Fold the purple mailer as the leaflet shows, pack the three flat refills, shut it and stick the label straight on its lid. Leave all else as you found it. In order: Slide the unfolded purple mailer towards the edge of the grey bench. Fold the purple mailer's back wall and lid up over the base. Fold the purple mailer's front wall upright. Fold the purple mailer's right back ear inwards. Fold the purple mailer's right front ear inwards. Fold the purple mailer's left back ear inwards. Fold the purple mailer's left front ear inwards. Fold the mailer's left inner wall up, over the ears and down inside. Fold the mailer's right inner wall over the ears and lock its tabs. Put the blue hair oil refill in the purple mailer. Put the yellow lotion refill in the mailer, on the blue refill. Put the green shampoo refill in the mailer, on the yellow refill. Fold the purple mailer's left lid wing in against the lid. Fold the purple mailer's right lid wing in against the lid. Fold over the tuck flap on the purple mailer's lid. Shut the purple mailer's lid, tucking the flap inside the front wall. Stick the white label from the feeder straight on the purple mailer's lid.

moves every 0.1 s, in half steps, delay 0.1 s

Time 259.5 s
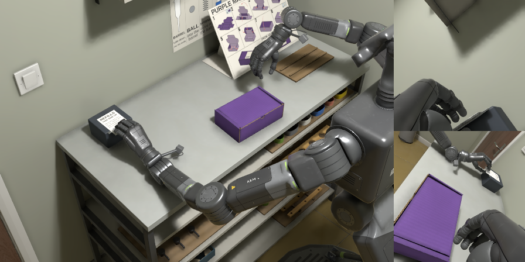C545 R560789619500600500412500453030t515524625i521569625m504569625r487570622l473572609e655757625 L434805564435531569521595478014t515467624i521438625m504438625r487439622l473437609e512788465

Lt500497499i499503499m500501499
Lt500502501i500499501m500501500r500501500l500501500
Lt500499501i500503501m500504501r500503500l500503500
hold
Lt500495499i500503499m500501500
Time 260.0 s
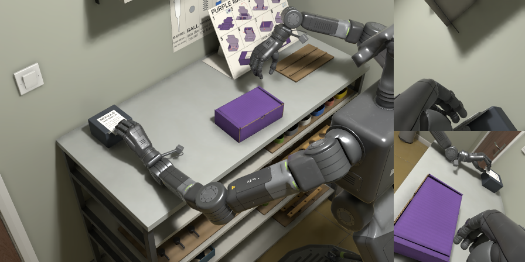C545 R560789619500600500412500453030t515524625i521569625m504569625r487570622l473572609e655757625 L434805564435531569521595478010t515465625i521441626m504441626r487441622l473439609e512788465

Lt500499500i500502500m500502500r500504500l500504500
Lt500495500i500505500m500506500r500505500l500505500
Lr500506500l500505500
Lt500495500i500506500m500505500l500504500
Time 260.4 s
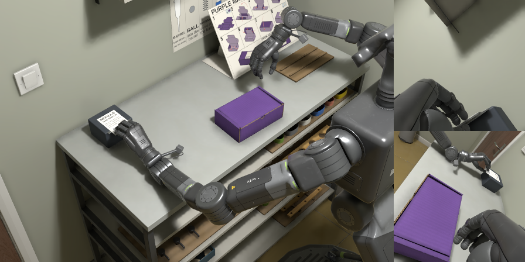C545 R560789619500600500412500453030t515524625i521569625m504569625r487570622l473572609e655757625 L434805564435531569521595478000t515461625i521446626m504446626r487447622l473445609e512788465

Lt500497499i500502499m500502499r500505500l500505500
Lt501491496i500504497m500503497r500503499
L501494501t501486494i499507496m500504497r501503499
L503480500t501486494r501504498
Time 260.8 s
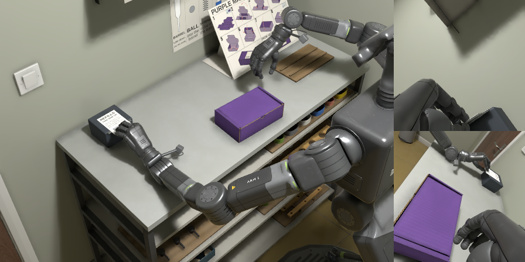C545 R560789619500600500412500453030t515524625i521569625m504569625r487570622l473572609e655757625 L434805564435531569521595478000t515460624i521447626m504447625r487449622l473449609e512788465

L504462498t501486495i499507497r501503499l500501500
L504450498
L506440497m500504498
L505430494t501489496i500508497
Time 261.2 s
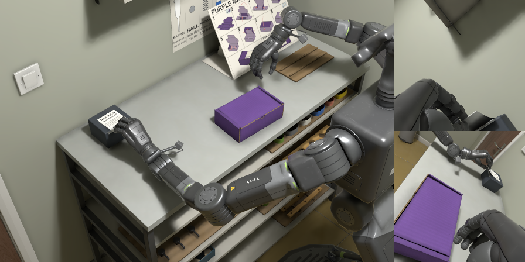C545 R560789619500600500412500453030t515524625i521569625m504569625r487570622l473572609e655757625 L434796564435531569521595477000t515458624i521447625m504447625r488451621l473450609e511785462

L505424494
L505422494e491474478
L507430496e491476483
L506456497
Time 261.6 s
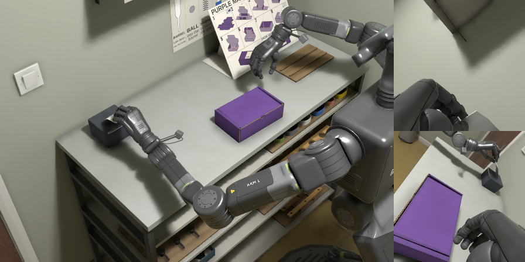C545 R560789619500600500412500453030t515524625i521569625m504569625r487570622l473572609e655757625 L434784563435531569522595478000t515458624i521447625m503447625r488451621l473450609e509781457

hold
hold
hold
L544496514
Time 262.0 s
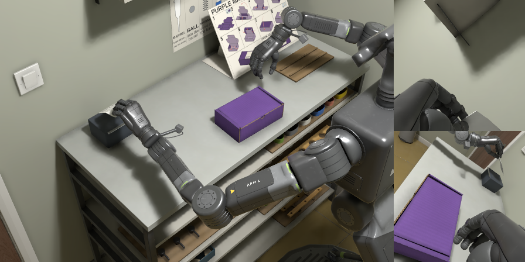C545 R560789619500600500412500453030t515524625i521569625m504569625r487570622l473572609e655757625 L435780563435531569522595478000t515458624i521447625m503447625r488451621l473450609e509780456

L590494527500502500500
L616492534e508514486
L614490533499502501500e505508494
L612494536499504501500e504512504
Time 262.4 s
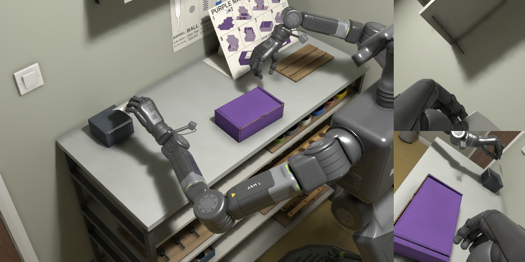C545 R560789619500600500412500453030t515524625i521569625m504569625r487570622l473572609e655757625 L451779568435531570521595477000t515458624i521447625m503447625r488451621l473450609e511783454

L612494536e506516511
L612496536500504500500e506520517
L613494534e508522524
L612494533500504500500e510524531
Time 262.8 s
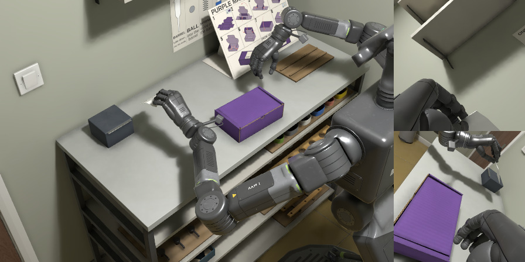C545 R560789619500600500412500453030t515524625i521569625m504569625r487570622l473572609e655757625 L477779576437531571521595476000t515458624i521447625m503447625r488451621l473450609e512787457

L612492533e511526538
L610492534501504501500
L610494534
L610494534500504500500
